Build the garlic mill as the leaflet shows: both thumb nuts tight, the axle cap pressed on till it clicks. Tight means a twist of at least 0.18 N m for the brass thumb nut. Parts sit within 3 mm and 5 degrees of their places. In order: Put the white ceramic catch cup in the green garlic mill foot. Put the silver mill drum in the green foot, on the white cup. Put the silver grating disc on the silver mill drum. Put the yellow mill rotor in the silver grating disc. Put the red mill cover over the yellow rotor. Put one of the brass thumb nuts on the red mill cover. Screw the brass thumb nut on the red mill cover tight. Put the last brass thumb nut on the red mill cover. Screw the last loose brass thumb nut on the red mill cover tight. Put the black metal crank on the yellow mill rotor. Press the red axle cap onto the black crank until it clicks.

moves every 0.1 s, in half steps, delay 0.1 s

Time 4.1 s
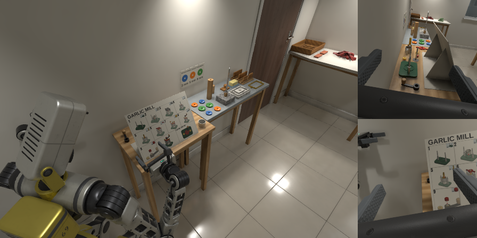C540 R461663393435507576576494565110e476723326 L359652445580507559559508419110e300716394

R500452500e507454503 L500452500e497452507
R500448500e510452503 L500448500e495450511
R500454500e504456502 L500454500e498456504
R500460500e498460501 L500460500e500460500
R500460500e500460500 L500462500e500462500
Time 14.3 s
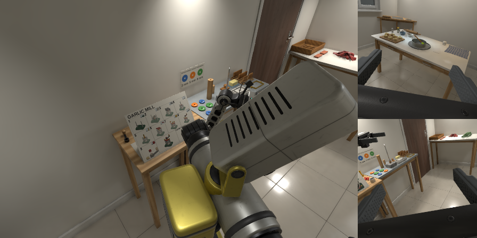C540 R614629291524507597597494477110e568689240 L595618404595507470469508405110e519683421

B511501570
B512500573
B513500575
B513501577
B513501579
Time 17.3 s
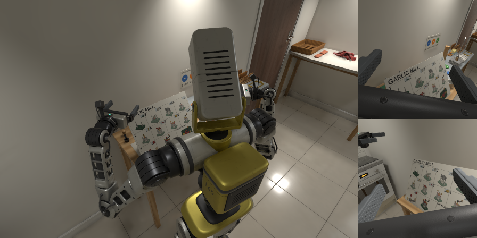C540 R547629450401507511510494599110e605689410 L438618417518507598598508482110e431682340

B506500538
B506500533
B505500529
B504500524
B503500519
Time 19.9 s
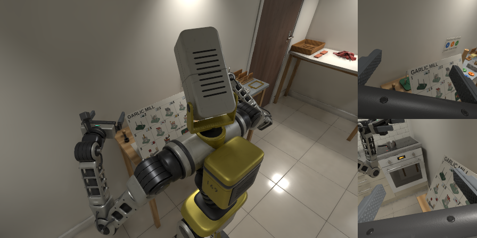C540 R511633458409518461461501592110e610664445 L426618403500507600600508499110e432683325

R479564552490506480500e538412525
R490576562491514476500e535408520
R505586573494522473500e531406515
R525590584497526472500e527408509
R545590593501530471500e525406502
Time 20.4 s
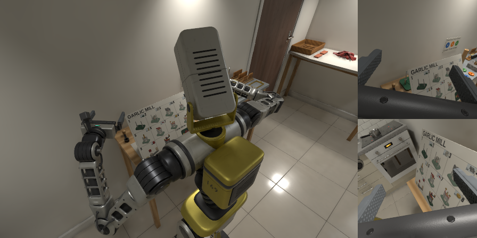C540 R510655476411536472477516596110e619639450 L426618403500507600600508499110e432682325

R565586597506534468500e517410499
R582576597508534469500e515412494
R596564593510534470500e509418491
R604552585512532470500
R605538577513528473500
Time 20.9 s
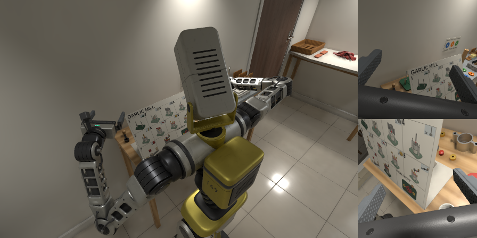C540 R534674502421561503512510599110e622617449 L426618403500507600600508499110e432682325

R601528565513526475500
R588516552511522478500
R572508539510516482500
R551504525508512488500
R527502513
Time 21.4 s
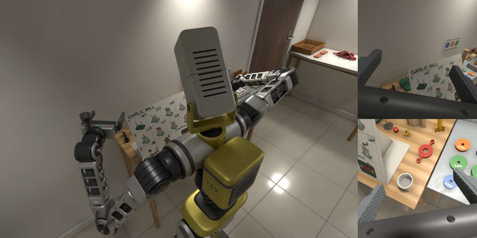C540 R555678514435572522529497596110e622607446 L426618403500507600600508499110e432682325

R509500505501502498500
hold
hold
hold
hold
R499500502501502503500
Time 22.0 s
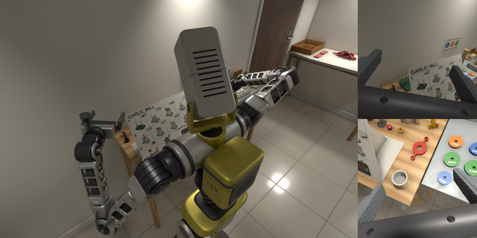C540 R557678515436573524531496595110e622606445 L426618403500507600600508499110e432682325

R496498505503504505500
R492498510503506509500
R491496514504510514500
R490494518505514516500
R489494520506516519500
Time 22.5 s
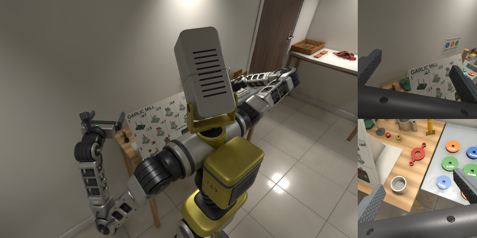C540 R555678518432567531538496593110e624609445 L426618403500507600600508499110e432682325

R488498523506520521500
R487500527505524523500
R487502527504524520500
R488506530502526520500
R488512530501530517500
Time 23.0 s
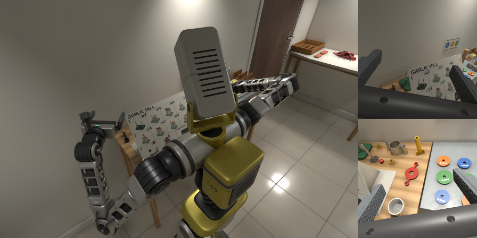C540 R552677525429551548556501583110e625617445 L426618403500507600600508499110e432682325

R487520527497530514500
R487528521494530511500
R482534515489528507500
R478540510487526502500
R478548501482522496500
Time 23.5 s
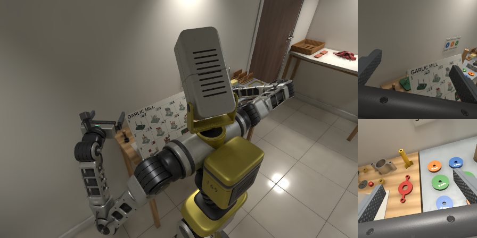C540 R548683531438547563575511566110e623624447 L426618403500507600600508499110e432682325

R477550492479518493500
R475550481477514488500e477520524
R475548475476512484500e477512526
R477544469475508481500e474502527
R480540464475502479500e472490527 Le498500499
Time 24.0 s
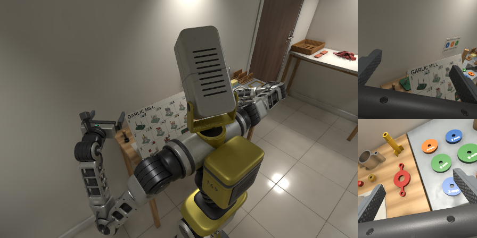C540 R542697528453564561585515550110e617630453 L426618403500507600600508499110e433682325

R486536460476500477500e471484524
R493530458476498477500e475486523
R497524457476496477500e479488518
R501516460478496478500e480486516
R504512463482494479500e480484515 Le503498499
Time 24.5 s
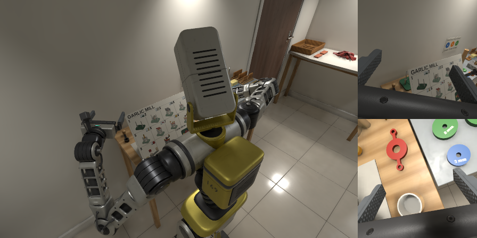C540 R538707516470586542588507548110e609626460 L426618403500507600600508499110e432682325

R507508466483494482500e484484511 Le499500497
R508506471486496485500e485486506
R508502477489496488500e490488505
R506502483491498491500e492488504
R503500491494498494500
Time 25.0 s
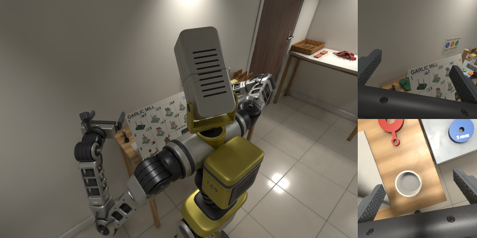C540 R540708508482594529586501551110e606622463 L426618403500507600600508499110e432682325

R501500496
hold
hold
hold
R489514496500500500479
R477528492500500500464e478512516
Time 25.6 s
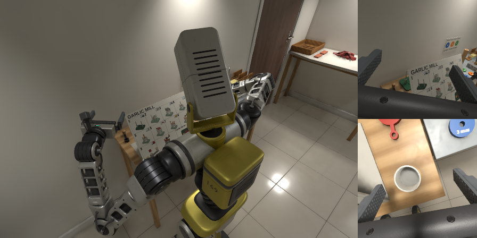C540 R540709507484595527586500551110e605622464 L426618403500507600600508499110e432682325

R475538492e476522515
R479540493e477524511 Le503502503
R487540494e480520510
R493536496e482512509
R498522499500500500500e490508505
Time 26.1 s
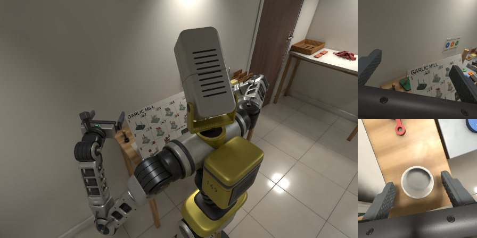C540 R535719505484595527586500552074e599627467 L426618403500507600600508499110e432683325

hold
R501500498
R501500498500500500460
R500500500500500500460
R500500500500500500460
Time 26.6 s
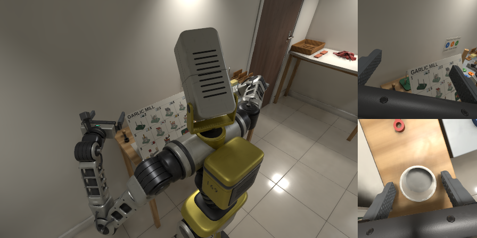C540 R535721505484595527586500551052e598627467 L426618403500507600600508499110e432682326

R500500500500500500490
R500498500500500500490
R500482500500500500490
R501462503
R506440508
R510424516
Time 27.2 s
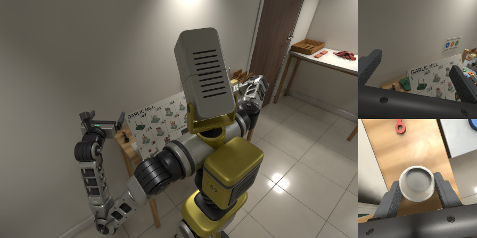C540 R535715505484595527586500551052e602625465 L426618403500507600600508499110e432683326

R511420523
R515426524
R512442521
R508458513
R504480508
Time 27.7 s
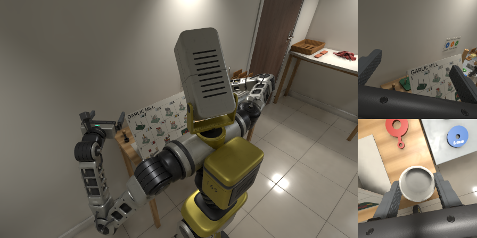C540 R538697510484595527586500552052e607622462 L426618403500507600600508499110e432683326

R501494503
hold
R500500500
hold
B501500500
B502500500
hold
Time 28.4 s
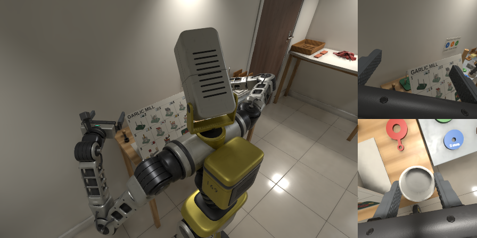C540 R539695511484595527586500551052e607622462 L426618403500507600600508499110e431683326

B501500500
B502500500
B502500500
B503500500
B504500500
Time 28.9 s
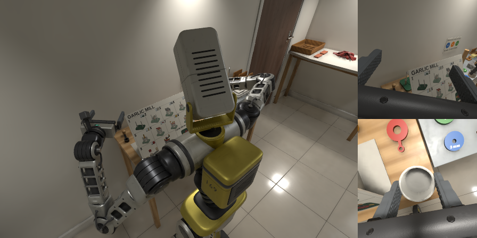C540 R538695512484595527586500552052e607622463 L425618404500507600600508499110e431683327

B505500500
B506500500
B507500500
B507500500
B507500500
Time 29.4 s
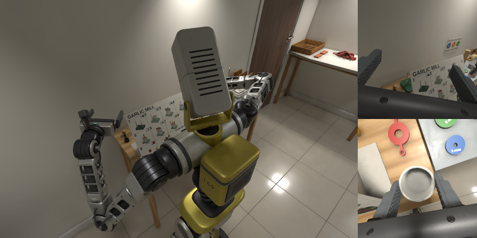C540 R536695514484595527586500552052e605622465 L423618406500507600600508499110e429683329

B508500500
B509500500
B510500500
B510500500
B510500500
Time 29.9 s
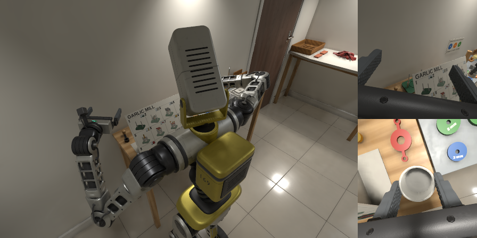C540 R533695518484595527586500551052e602622469 L420618411500507600600508499110e426683333

B510500500
B511500500
B511500500
B510500500
B510500500
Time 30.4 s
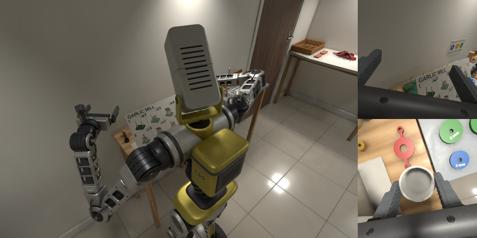C540 R530695522484595527586500551052e599622473 L417618415500507600600508499110e423683337

B510500500
B510500500
B510500500
B510500500
B509500500
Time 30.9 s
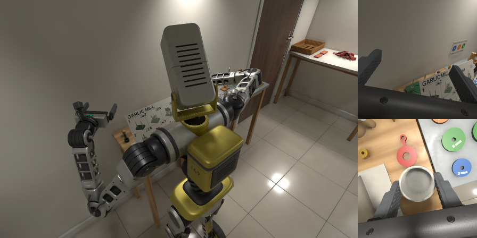C540 R526695527484595527586500551052e595622478 L413618419500507600600508499110e419683342

B508500500
B508500500
B507500500
B506500500
B506500500
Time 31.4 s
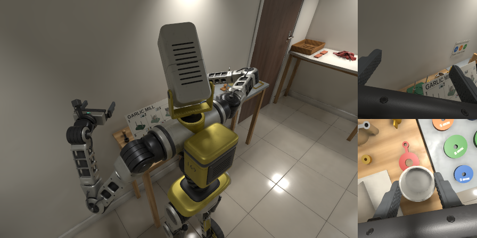C540 R524695530484595527586500552052e593622481 L411618423500507600600508499110e416683345

B505500500
B504500500
B503500500
hold
B501500500
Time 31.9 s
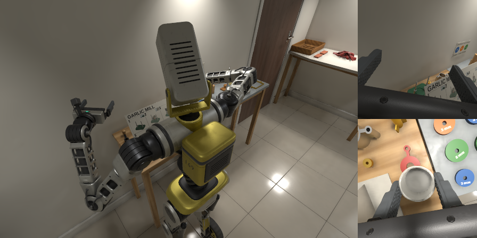C540 R522695532484595527586500551052e591622483 L409618425500507600600508499110e415683347

hold
hold
hold
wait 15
R488490511493500496500
R474480521486500491500
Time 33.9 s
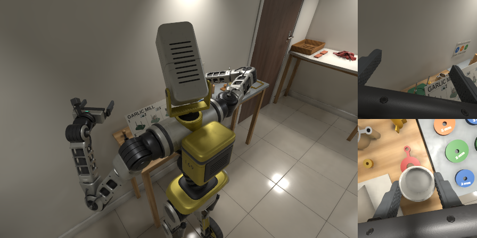C540 R522695533485595526586500551052e589622484 L409618425500507600600508499110e415683347

R451470526481498487500
R432464520477498486500
R417464502477498486500
R408468484479496487500
R408476467483496488500e394486520
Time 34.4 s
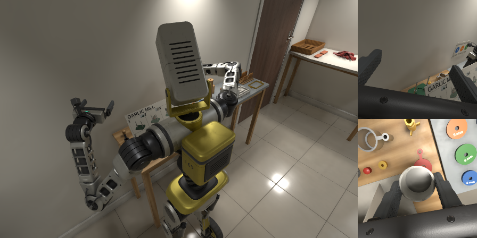C540 R505686536496600506585500553052e563617494 L409618425500507600600508499110e415683347

R409484457487498489500e406488509
R411490449490498492500e415492503
R413494444491496495500e425498498
R416498443e432496494
R416502443499496502500
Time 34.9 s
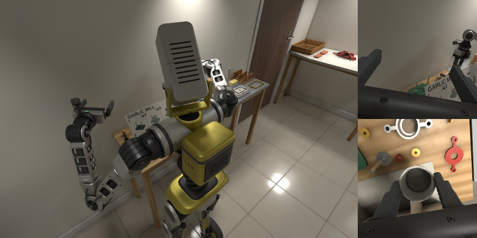C540 R480683523504600495583500556052e540615495 L409618425500507600600508499110e415683347

R414504442503496503500
R414506442507496504500
R413510444510496508500e446498484
R413514444513496511500e445494482
R411516451516496514500
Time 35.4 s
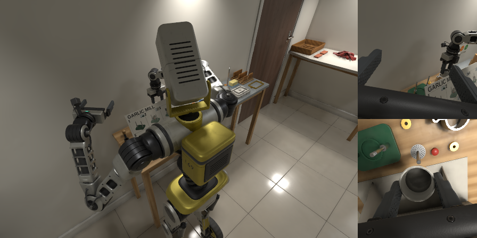C540 R456685507500600501581500559052e524615491 L409618425500507600600508499110e415682347

R409520457518496515500
R410526474522496518500
R415526491523496518500
R436524508520496515500
R458518520515496513500e475512487
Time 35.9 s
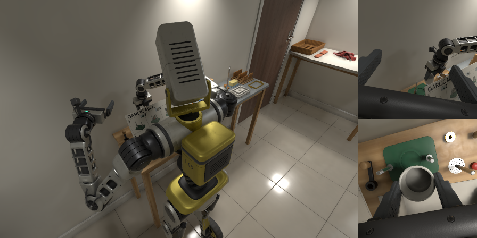C540 R432691500485597520579500562052e509619485 L409618425500507600600508499110e415682347

R480510516e487504494
R496502507503500503500
hold
hold
hold
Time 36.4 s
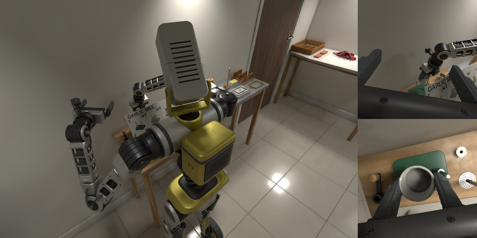C540 R429693502480595524578500562052e508620484 L409618425500507600600508499110e415682347

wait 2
R501500503 B500500502
R503500503 L499500497 B500500504
R506500502500502500500 L497500495500498500500 B500500505
R507498504 L497500495 B500500507
R510498508500502500500 L498500495 B500500509
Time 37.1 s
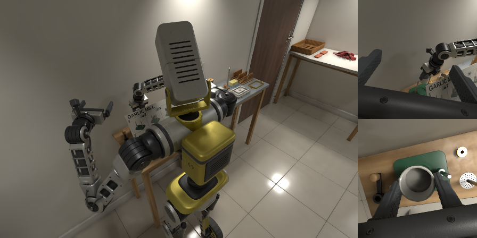C540 R428693502480595524578500563052e507619485 L408618422498507600600508501110e416683345

R512500508 L498500493500498500500 B500500511
R514500509500504500500 L498500493 B500500512
R517500511500506500500 L498500495 B500500513
R522500515500506500500 L498500495 B500500515
R524500516498504499500 L498500495500498500500 B500500517
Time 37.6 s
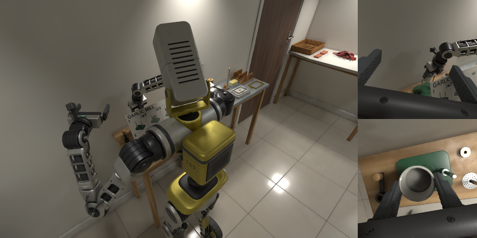C540 R426693501480595524577500564052e506619487 L405618416492507599599508507110e418683340

R526500517498506499500 L498500495 B500500518
R527500518500506500500 B500500519
R531500520500506500500 L499500497 B500500520
R533498524501508498500e523490513 L500500496500498500500 B500500521
R535498525501510498500e525486512 L498500495 B500500522
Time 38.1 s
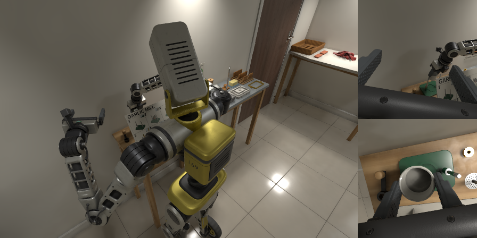C540 R425693500480595523576500565052e505618489 L403618407485507599599508515110e421683334

R535500524500508500500 B500500522
R538500526500508500500 L499500497 B500500523
R539500528500510500500 B500500523
R538500526500510500500 L499500497 B500500524
R539500528500508500500 B500500524
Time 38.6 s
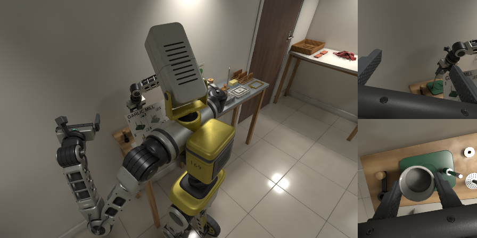C540 R424693500480595524576500565052e503616493 L400618397475507597597508524110e425683325

R538500526500508500500 B500500524
R538500526500510500500e534490514 B500500524
R538500525499510502500e533492515 B500500524
R538498526499508502500e537492516 B500500523
R537498527500508500500 B500500522
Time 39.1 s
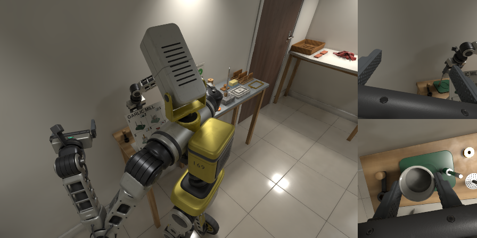C540 R424693500480595524576500565052e502614497 L399618386466507594594508533110e430683317

R538498526500510500500 B500500522
R538500527499510502500 L500502503 B500500522
R537500524500508500500 B500500520
R536500525500508500500 L500500503 B500500519
R536500526498508499500 L500500503 B500500518
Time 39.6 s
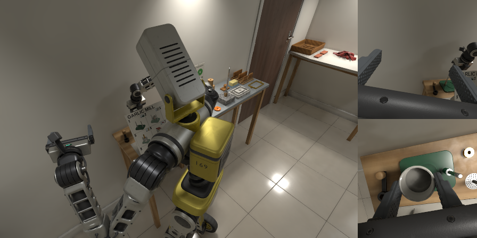C540 R425693500480595524576500565052e501614501 L399618376458507591591508541110e436683310

R533500523498508499500 L500500506 B500500517
R531500522500508500500 L500500506500502500500 B500500515
R529500522500506500500 L500500506 B500500514
R527500518500506500500 B500500512
R524500515500506500500e520494505 L500500506500502500500 B500500511
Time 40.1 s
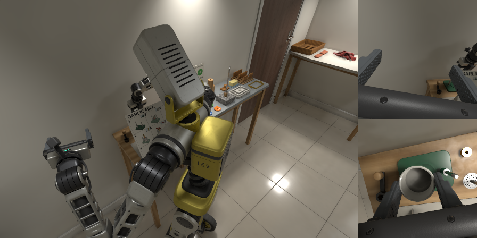C540 R426693501480595523577500564052e502614503 L399618371454507588589508546110e440683306

R521500515500506500500 L500500506 B500500509
R518500513 L500500506 B500500507
R517500511500504500500 L500498506 B500500506
R514500509 L500498506500502500500
R510500507500502500500 L499500504 B500500502
